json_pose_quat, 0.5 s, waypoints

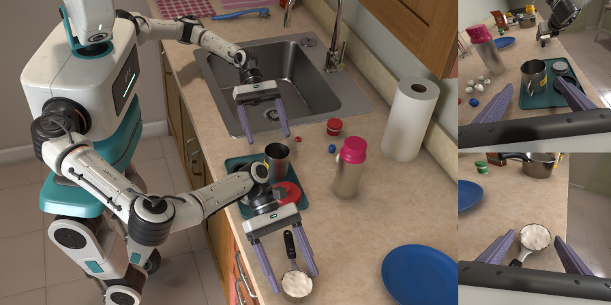R 616 -353 35, 47 -68 -56, -82 -57 1, 92. L 514 80 84, 37 -82 -43, -91 -42 0, 100. Base. Camera 557 -1013 1049, -10 72 -69, 99 15 0
{"right": {"position": [0.616, -0.353, 0.035], "rotation": [0.219, 0.784, -0.406, 0.415], "gripper": 0.092}, "left": {"position": [0.514, 0.080, 0.084], "rotation": [0.289, 0.713, -0.456, 0.447], "gripper": 0.100}, "base": [0.000, 0.000, 0.000]}

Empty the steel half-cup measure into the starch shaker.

{"right": {"position": [0.623, -0.364, 0.026]}, "left": {"position": [0.514, 0.080, 0.085]}}
